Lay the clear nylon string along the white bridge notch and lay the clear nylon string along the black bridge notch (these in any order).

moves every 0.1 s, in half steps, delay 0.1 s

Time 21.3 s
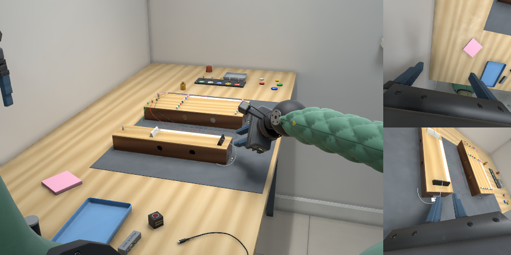C524 R530625507453556568522433571026e603571352 L376586477500600500594500466110e454469397

R519446472
R521438471
R519440476e514478490
R516452484
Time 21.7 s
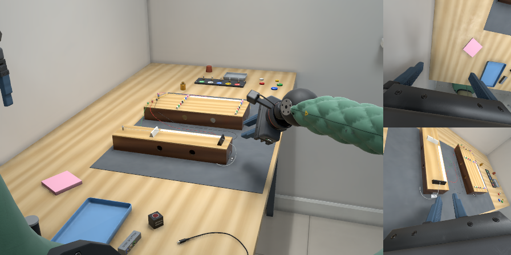C524 R535614501453556568522433571026e609565347 L376586477500600500594500466110e454469397

R506468490
R502484496
L496498498
R498496498 L496498498
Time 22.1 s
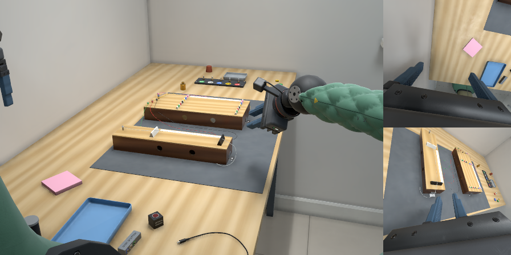C524 R537609500453556568522433571026e611563345 L376586477500600500594500466110e454469397

hold
hold
hold
hold
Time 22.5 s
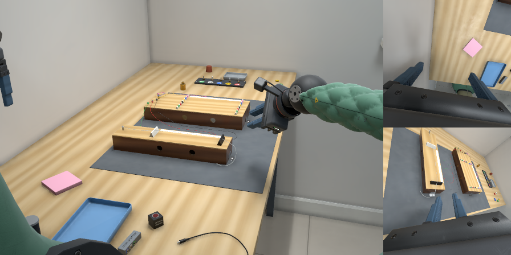C524 R537609500453556568522433571026e611562345 L376586477500600500594500466110e454469397

hold
hold
hold
hold
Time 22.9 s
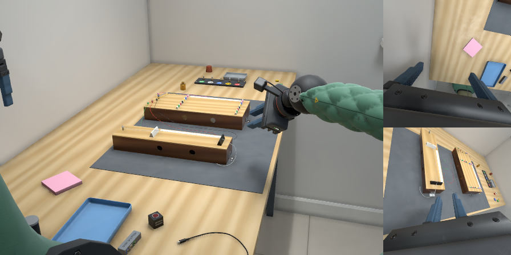C524 R537609500453556568522433571026e611562345 L376586477500600500594500466110e454469397

done
